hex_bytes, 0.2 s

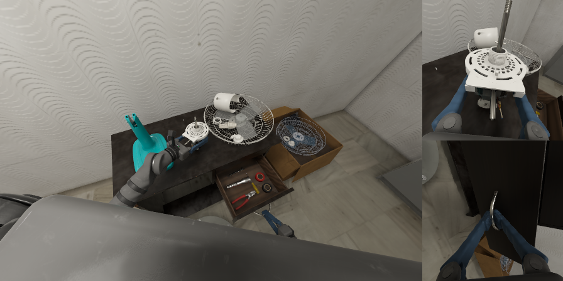R 306 887 126, -33 56 76, -22 -83 51, 0. L -64 564 432, 59 28 76, 79 -3 -61, 75. Camera 941, 0 81 58, 100 0 0

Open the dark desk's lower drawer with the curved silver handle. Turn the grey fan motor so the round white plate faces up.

7FF7FF7FF800800800FFC7697F78327F97F780F78E
